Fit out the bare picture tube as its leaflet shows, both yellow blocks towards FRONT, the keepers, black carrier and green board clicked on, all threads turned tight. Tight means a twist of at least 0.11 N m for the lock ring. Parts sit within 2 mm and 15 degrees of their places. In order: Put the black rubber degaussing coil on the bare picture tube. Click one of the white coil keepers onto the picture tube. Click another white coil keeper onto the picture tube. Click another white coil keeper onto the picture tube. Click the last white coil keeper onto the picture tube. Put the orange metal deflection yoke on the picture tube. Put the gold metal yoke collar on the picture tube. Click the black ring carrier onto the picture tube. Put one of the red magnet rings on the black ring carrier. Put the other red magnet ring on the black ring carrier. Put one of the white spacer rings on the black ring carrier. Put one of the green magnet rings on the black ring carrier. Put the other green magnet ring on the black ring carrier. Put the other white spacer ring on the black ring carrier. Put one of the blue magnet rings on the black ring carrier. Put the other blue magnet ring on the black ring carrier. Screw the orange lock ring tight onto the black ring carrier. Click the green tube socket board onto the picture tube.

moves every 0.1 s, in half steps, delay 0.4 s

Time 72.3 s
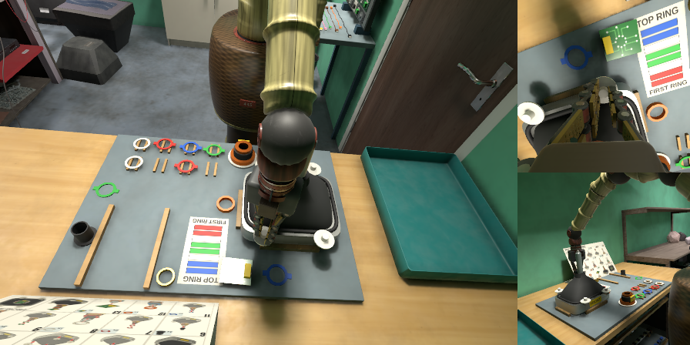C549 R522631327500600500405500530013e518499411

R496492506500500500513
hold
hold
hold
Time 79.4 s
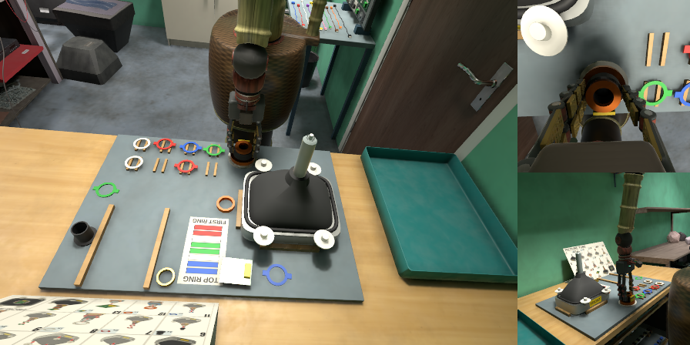C549 R508641403500600500400500501057e510474442

R501400488
R503394478
R502394472
R506396466
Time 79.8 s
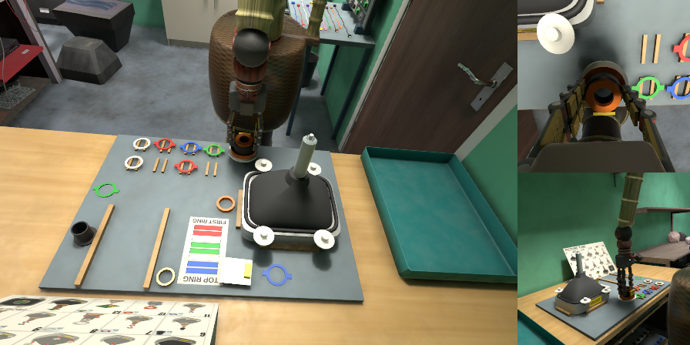C549 R508630402500600500400500501057e511465451

R508398459
R513400451
R517404447
R523410443
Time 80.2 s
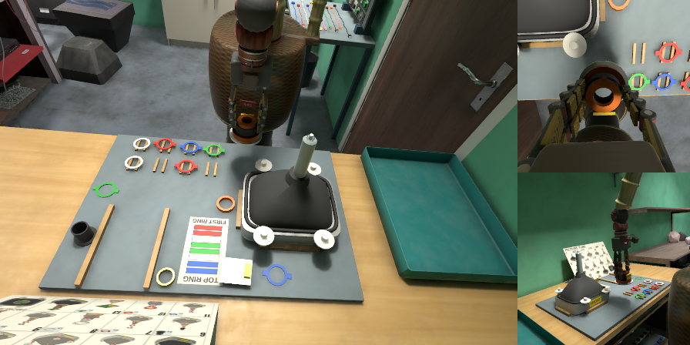C549 R509608398500600500400500501057e513456463

R526414438
R532420436
R538426434
R544434431
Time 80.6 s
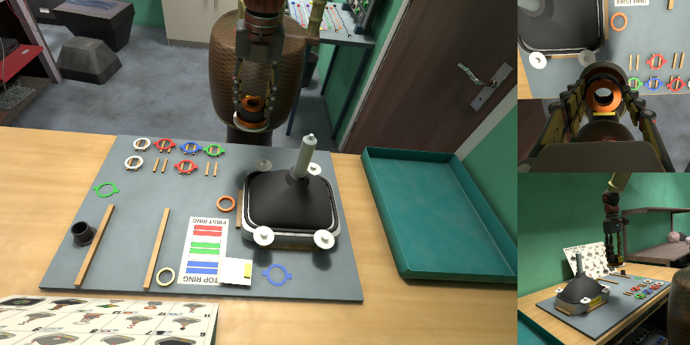C549 R512588387500600501400500501057e514451467

R552442431
R560454432
R562466436
R559484448
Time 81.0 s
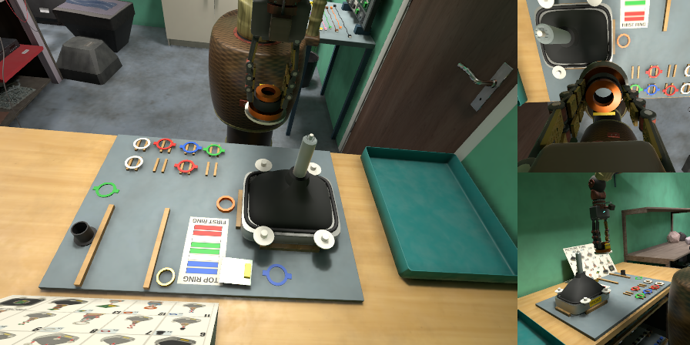C549 R520572373500600501400500501057e517452463

R548500463
R529510482
R514514493
R502508502
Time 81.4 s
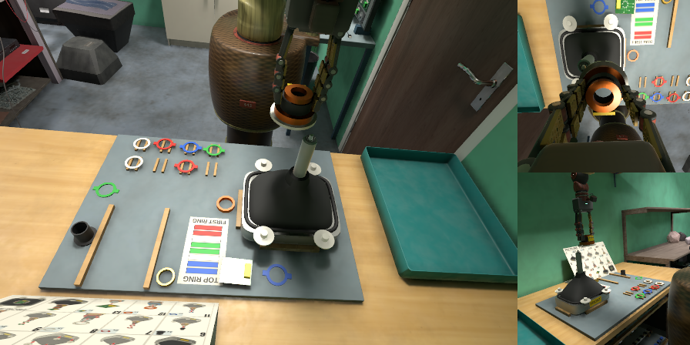C549 R533564358499600501400499501057e522455454

R498500504
hold
hold
R498508502
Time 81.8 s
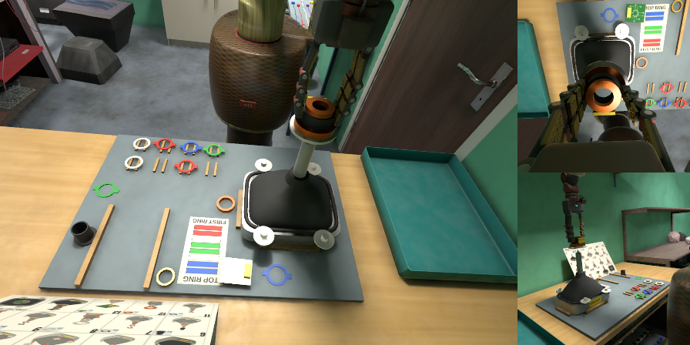C549 R539567354500600500400500501057e524458450

R498522502
R498532502
R498534502
R498536504
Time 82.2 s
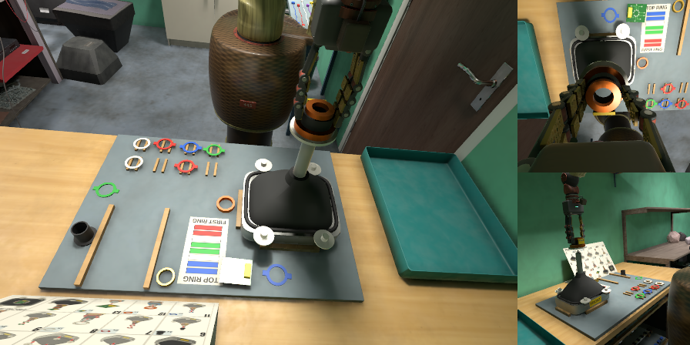C549 R539568354500600500400500501057e524458450

R498536504
R498532502
R498532502
R498538502
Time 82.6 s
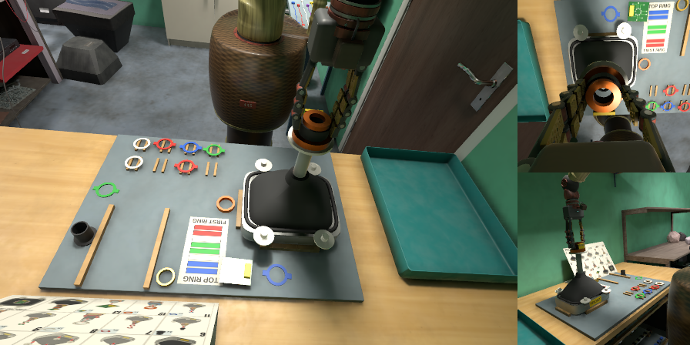C549 R539576354500600500400500501057e524460447

R498546504
R498556504
R498562504
R498558504
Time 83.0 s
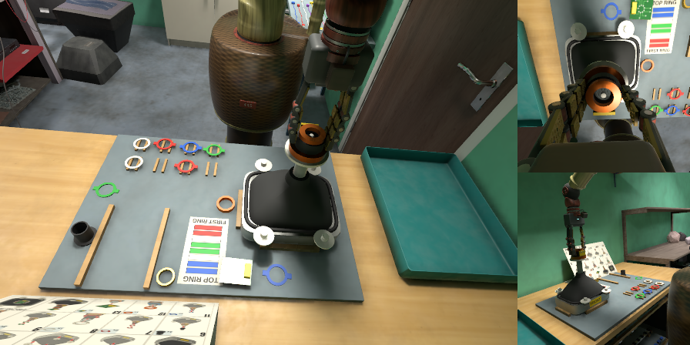C549 R539584354500600500400500501057e525463444

R498548504
R498530502
R498516502
R498504502
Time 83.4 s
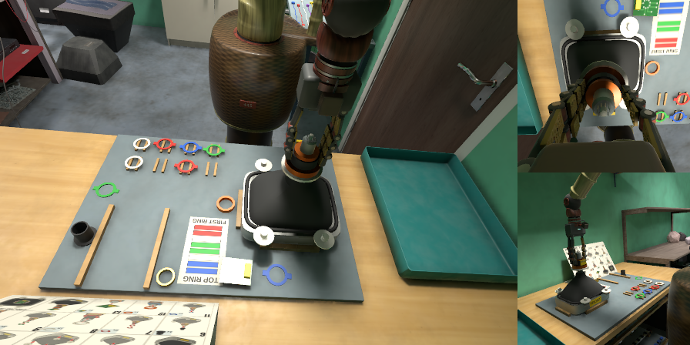C549 R539597354500600501400500501057e526468439

hold
hold
R498498504500502500510
R498498502500502500508
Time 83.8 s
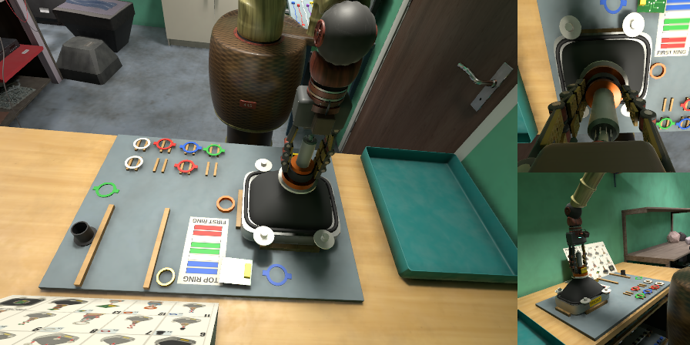C549 R539604354500600500400500501057e526470436

hold
hold
hold
hold
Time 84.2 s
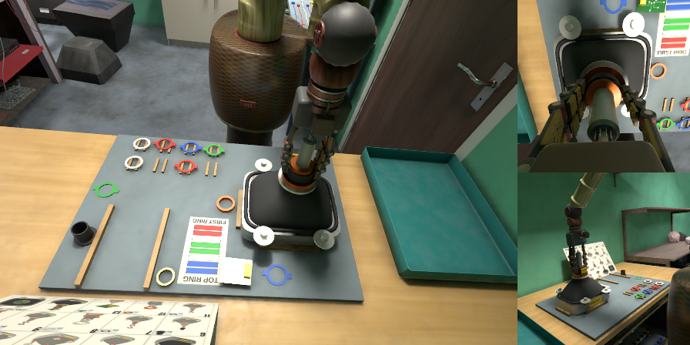C549 R539604354500600500400500502057e526470436

R498496504
hold
hold
hold
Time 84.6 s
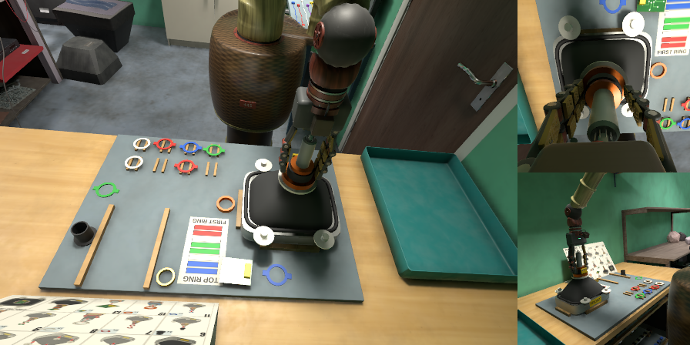C549 R539605354500600500400500502065e526471436

R498482502
R498464502
R498440502
R498424504500498500487
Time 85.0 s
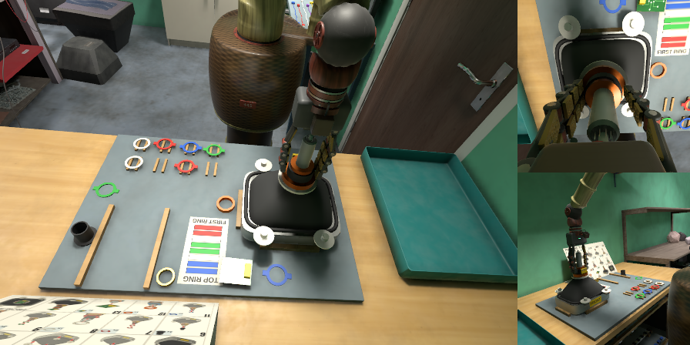C549 R539605354500600500400500502065e526470436

R498402502
R498392500500498500500
R496386494500490500500
R491392484500482500500
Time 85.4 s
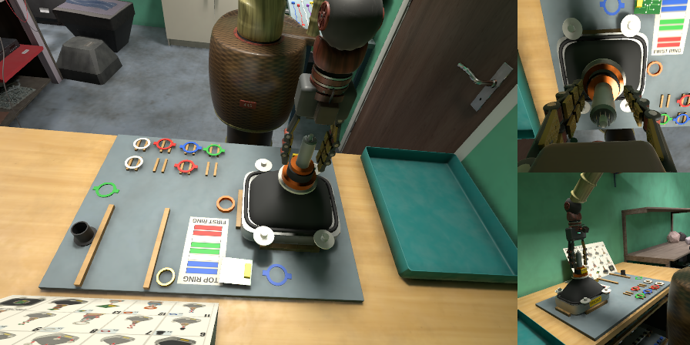C549 R539594354500600500400500501065e525466441

R484408471500480500500
R477434457502480500500
R469464444502478500500
R458490432500478500500
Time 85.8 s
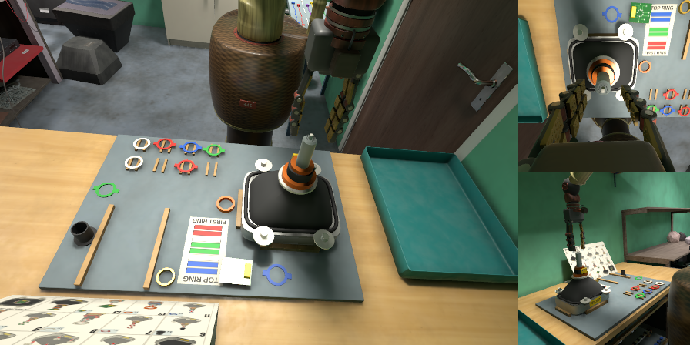C549 R539571352500600499400500494052e524459448

R446520427500478500500
R440540427500478500500
R434558434498478500500
R434566440498478500500
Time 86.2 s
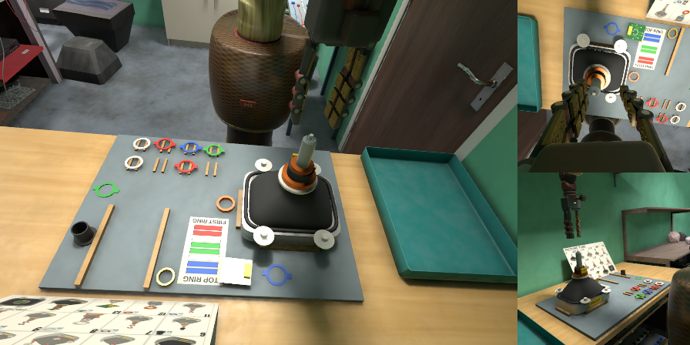C549 R533562341500600500402500479052e522463441

R433572448498478500500
R433576452498480500500
R431580458496480500500
R432582464496478500500
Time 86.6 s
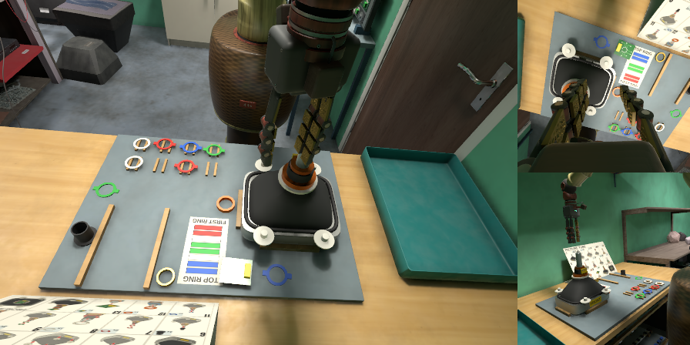C549 R520574326500600501407501463052e517474427

R430584468498478500500
R430584472498478500500
R428586476498478500500
R429588482498478500500
